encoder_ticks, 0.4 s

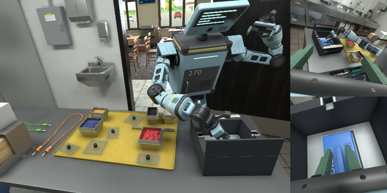R joints 82 27 -58 65 -85 67 -54, 636 -113 83, 15 68 -72, 98 -22 0, 30. L joints 53 67 49 139 -53 86 33, 235 286 481, 61 -73 -30, -72 -67 19, 110. Torso joints 465. Base. Camera 1200 -570 653, -89 12 -44, 17 98 -7
2985,2359,1383,2785,1079,2808,1436,30,2647,2810,2608,3629,1445,3027,2423,110,465,0,0,2048

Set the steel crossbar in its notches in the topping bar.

3030,2481,1380,2977,1068,2884,1587,33,2647,2810,2608,3629,1445,3027,2423,110,465,0,0,2048
